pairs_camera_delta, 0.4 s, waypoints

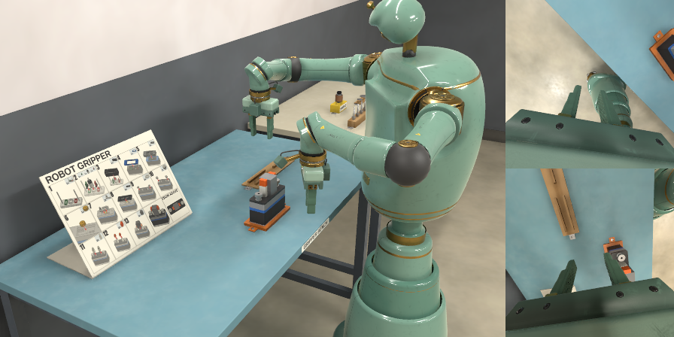R 30 -116 1751, 5 89 45, 86 20 -47, 51. L 151 96 1390, 1 91 41, 1 -41 91, 32. Base. Camera 845, -2 -91 -41

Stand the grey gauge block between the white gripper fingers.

R: position x=-1 y=+2 z=+9 rotation rx=+0.3 ry=+0.1 rz=-0.1 | L: position x=+0 y=+0 z=+0 | base forward=+0 left=+0 turn_left=+0.0
